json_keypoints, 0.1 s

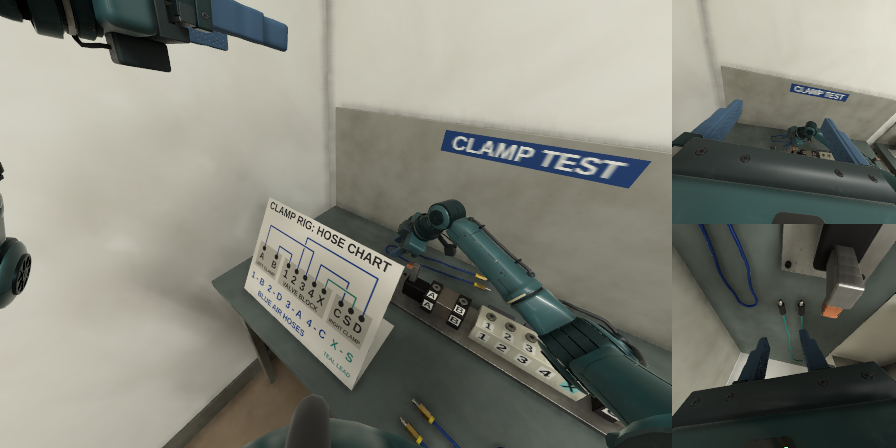R 611 -237 125, 46 26 -85, -83 46 -31, 42. L 441 66 602, 67 -72 -18, -74 -68 -3, 110. Base. Camera 117 -8 579, 81 -7 -58, -9 -100 0
{"right": {"points": [554.9, -269.0, 226.9, 636.4, -251.8, 135.1, 584.8, -223.0, 115.8]}, "left": {"points": [361.0, 152.5, 623.4, 393.6, 22.1, 599.8, 489.2, 110.1, 603.5]}, "base": [0.0, 0.0, 0.000]}

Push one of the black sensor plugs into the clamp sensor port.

{"right": {"points": [581.6, -266.3, 194.3, 654.1, -257.9, 94.0, 610.5, -214.3, 85.5]}}
